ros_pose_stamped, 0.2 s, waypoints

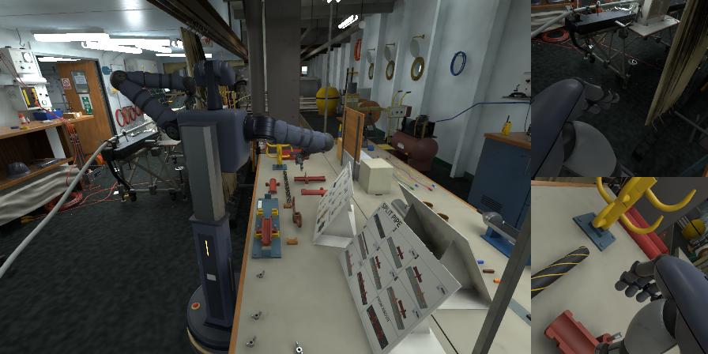R 654 -293 118, 27 4 -96, 83 50 26, 65, tips 15 6 125, 21 87 126, 4 87 126, -13 87 122, -28 89 109. L 402 285 572, 72 -20 -66, -28 -96 -1, 96, tips 15 12 123, 21 -106 124, 4 -106 125, -13 -107 122, -28 -104 102. Base. Camera -1018 -557 708, 89 27 -37, 28 -96 -3
right_pose: {position: {x: 0.6544, y: -0.2932, z: 0.1183}, orientation: {x: 0.493, y: 0.859, z: 0.086, w: 0.110}}
right_gripper: {position: 0.0655}
right_thumb: {thumb_x: 0.0146, thumb_y: 0.0065, thumb_z: 0.1248}
right_index: {index_x: 0.0209, index_y: 0.0868, index_z: 0.1257}
right_middle: {middle_x: 0.0035, middle_y: 0.0871, middle_z: 0.1257}
right_ring: {ring_x: -0.0128, ring_y: 0.0873, ring_z: 0.1216}
right_little: {little_x: -0.0277, little_y: 0.0888, little_z: 0.1094}
left_pose: {position: {x: 0.4021, y: 0.2847, z: 0.5717}, orientation: {x: 0.902, y: -0.130, z: 0.407, w: 0.055}}
left_gripper: {position: 0.0960}
left_thumb: {thumb_x: 0.0150, thumb_y: 0.0120, thumb_z: 0.1231}
left_index: {index_x: 0.0211, index_y: -0.1056, index_z: 0.1242}
left_middle: {middle_x: 0.0039, middle_y: -0.1062, middle_z: 0.1253}
left_ring: {ring_x: -0.0126, ring_y: -0.1069, ring_z: 0.1215}
left_little: {little_x: -0.0282, little_y: -0.1044, little_z: 0.1022}
base: {forward: 0.0000, left: 0.0000, turn_left: 0.000}

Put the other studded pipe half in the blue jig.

right_pose: {position: {x: 0.6616, y: -0.3316, z: 0.1129}, orientation: {x: 0.554, y: 0.829, z: 0.064, w: 0.043}}
right_gripper: {position: 0.0656}
right_thumb: {thumb_x: 0.0146, thumb_y: 0.0062, thumb_z: 0.1248}
right_index: {index_x: 0.0209, index_y: 0.0863, index_z: 0.1257}
right_middle: {middle_x: 0.0036, middle_y: 0.0865, middle_z: 0.1257}
right_ring: {ring_x: -0.0128, ring_y: 0.0874, ring_z: 0.1216}
right_little: {little_x: -0.0278, little_y: 0.0899, little_z: 0.1094}
left_pose: {position: {x: 0.4024, y: 0.2851, z: 0.5714}, orientation: {x: 0.902, y: -0.130, z: 0.407, w: 0.055}}
